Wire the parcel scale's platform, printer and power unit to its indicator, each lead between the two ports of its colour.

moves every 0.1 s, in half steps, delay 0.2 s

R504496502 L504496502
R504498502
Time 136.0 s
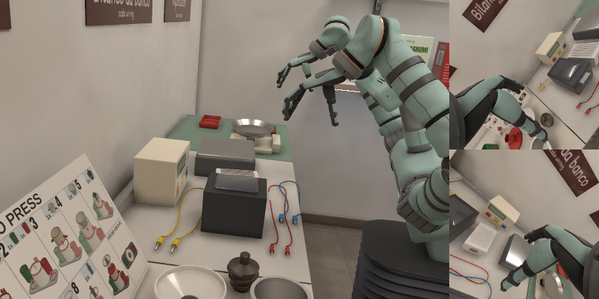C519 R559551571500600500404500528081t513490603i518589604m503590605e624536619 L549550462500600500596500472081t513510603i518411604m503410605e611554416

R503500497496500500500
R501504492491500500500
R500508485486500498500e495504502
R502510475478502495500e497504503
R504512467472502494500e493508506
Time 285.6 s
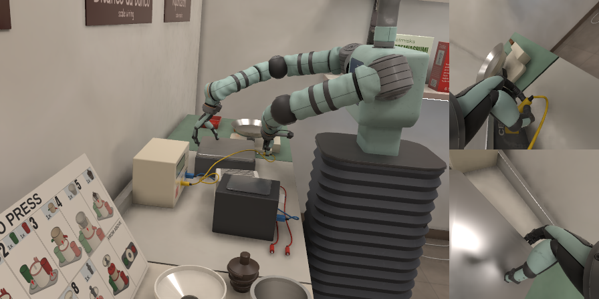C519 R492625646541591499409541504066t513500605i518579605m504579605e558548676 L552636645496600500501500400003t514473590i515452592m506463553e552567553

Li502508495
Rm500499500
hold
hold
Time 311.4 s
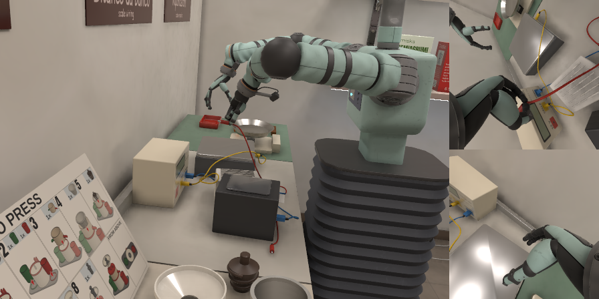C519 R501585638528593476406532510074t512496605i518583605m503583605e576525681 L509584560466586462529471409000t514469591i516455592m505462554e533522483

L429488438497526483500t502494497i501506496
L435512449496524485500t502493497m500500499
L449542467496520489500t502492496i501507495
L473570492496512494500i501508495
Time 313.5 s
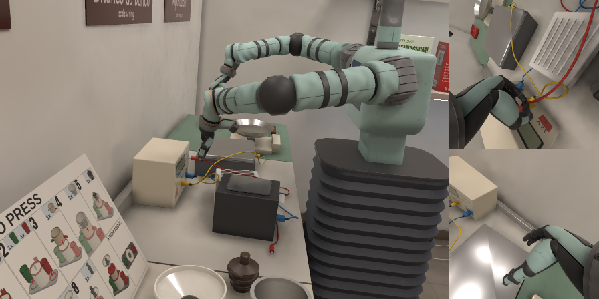C519 R501585638528593476406531510074t512496605i518583605m503583605e576524682 L489612550471589465499464407000t514469590i516455592m505462554e534543483

hold
L500516491501500498500t501495498i501505497
L497536483500500496500t501494498
L494548478500500496500m500500499
L495554476500498496500
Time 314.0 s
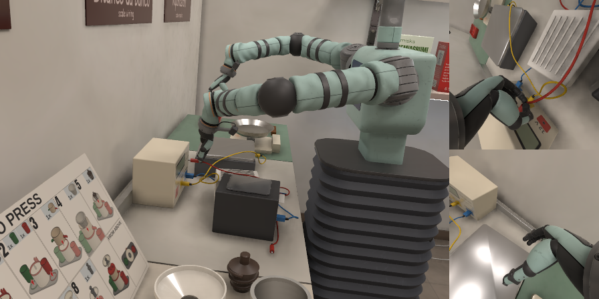C519 R502585638528593476406531510074t512496605i518583605m503583605e576524682 L489613549472590466499464407000t514469590i516455592m505462554e534544483

L495556476
L493552475499500497500
L493546477
L495540482t501494497i501506496
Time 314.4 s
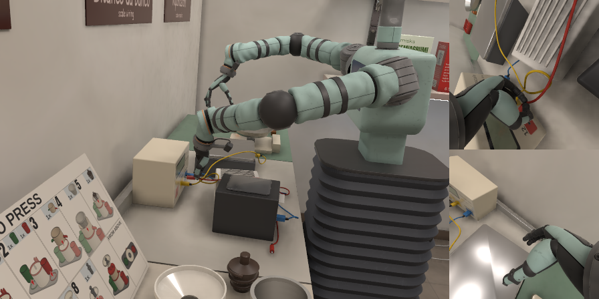C519 R501585638528593476406531510074t512496605i518583605m503583605e576524682 L487627544476590465498463407000t514469591i516455592m505462553e536552483

L496530485i501506497
L495522487
L499512493
hold
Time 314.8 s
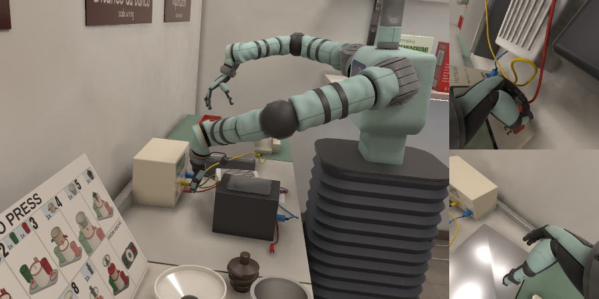C519 R502585638528593476406531510074t512496605i518583605m503583605e576524682 L485636540476591465498463407000t514469591i516455592m505462553e537557484

L501496498
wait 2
L498498499502498501500
L496500500502496501500
L496500500
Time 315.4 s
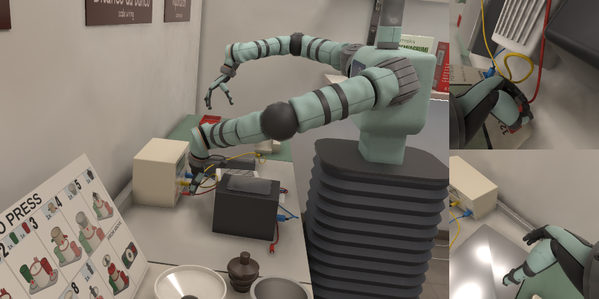C519 R502585638528593476406531510074t512496605i518583605m503583605e576524682 L485637540476590465498463407000t514469591i516455592m505462553e538559485

L494498499500498500500
L493496501
L493496501
hold
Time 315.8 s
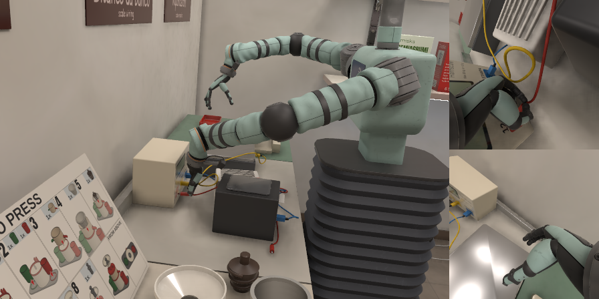C519 R501585638528593476406531510074t512496605i518583605m503583605e576524682 L483638540477591465500464407000t514469591i516455592m505462553e537559486

Lt501493497i501507496
Lt501492496i502508495
Lt501491496i502509495
L497498497t501490495i502510494
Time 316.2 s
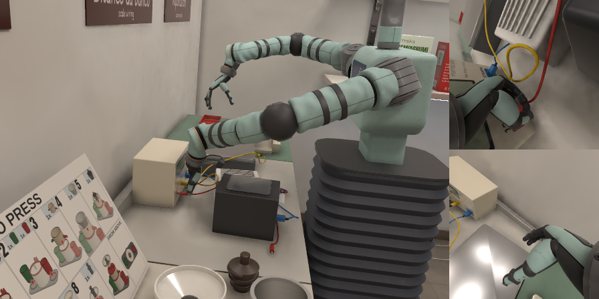C519 R502585638528593476406531510074t512496605i518583605m503583605e576524681 L482638540477591465500464407000t514469591i516455592m505462553e537559487

L495496496t501489494i500511493
L493494495
L489496495
L486498496
